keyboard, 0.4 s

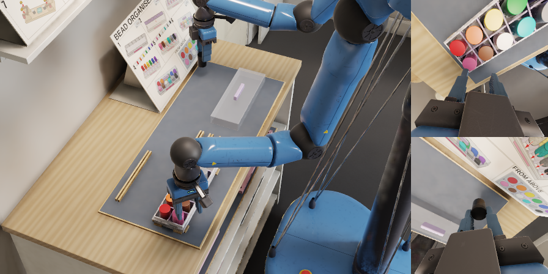R -13 1237 1552, 0 100 0, -37 0 93, 29. L -53 1263 938, 0 100 0, 93 0 37, 46. Base. Camera 1344, -1 72 69, 100 1 0

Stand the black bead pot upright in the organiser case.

R> d5 r4 s107 x29
